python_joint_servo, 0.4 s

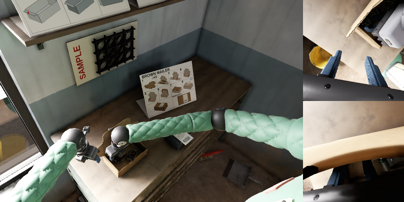R joints 49 17 -77 91 45 -79 60, 721 121 68, 16 13 -98, 18 -98 -10, 32. L joints 56 53 -77 107 74 -70 -3, 712 235 171, 3 -25 -97, -81 -57 12, 50. Torso joints 917. Base. Camera 199 342 1026, 55 -46 -69, -59 -81 7
right.servo_j([0.857, 0.295, -1.345, 1.582, 0.780, -1.381, 1.048])
right.gripper.move(0.032)
left.servo_j([0.985, 0.933, -1.335, 1.868, 1.297, -1.216, -0.052])
left.gripper.move(0.050)
torso.move(0.917)
base.move(0.000, 0.000, 0.000)

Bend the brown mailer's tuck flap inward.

right.servo_j([0.943, 0.350, -1.347, 1.737, 0.911, -1.483, 0.870])
right.gripper.move(0.051)
left.servo_j([1.017, 0.929, -1.335, 1.877, 1.319, -1.248, -0.155])
torso.move(0.915)
